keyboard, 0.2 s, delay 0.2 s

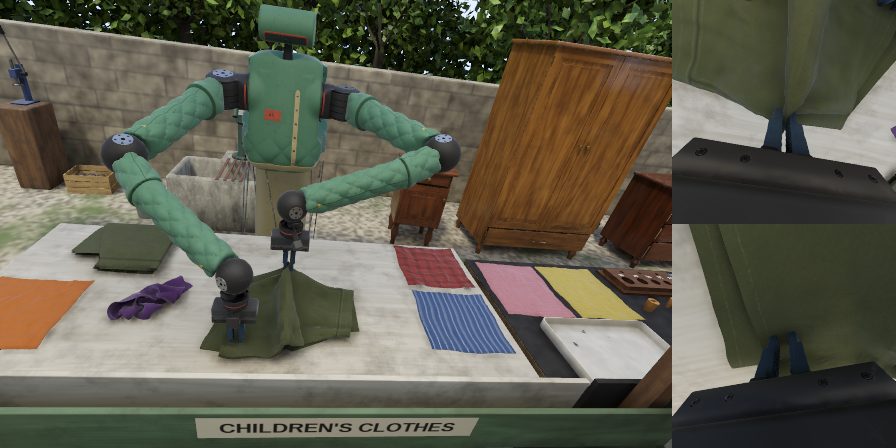R -179 748 661, 0 100 0, 100 0 8, 14. L -67 642 856, 0 100 0, -100 0 -9, 7. Base. Camera 1565, 6 48 87, 99 -12 0

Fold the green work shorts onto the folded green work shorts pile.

-
